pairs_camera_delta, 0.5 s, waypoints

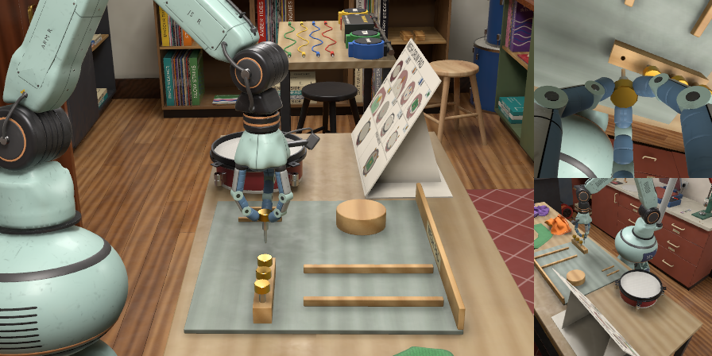R -4 57 1312, 3 93 38, -20 37 -91, 19, tips 0 -17 146, 16 9 146, -15 9 146. Base. Camera 1538, -3 -92 -38

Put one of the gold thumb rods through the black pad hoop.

position x=+6 y=-48 z=+24 rotation rx=-8.0 ry=-23.0 rz=-21.7 grip=-14 thumb thumb_x=+0 thumb_y=+13 thumb_z=-7 index index_x=-18 index_y=-10 index_z=-10 middle middle_x=+18 middle_y=-11 middle_z=-11 | base forward=+0 left=+0 turn_left=+0.0
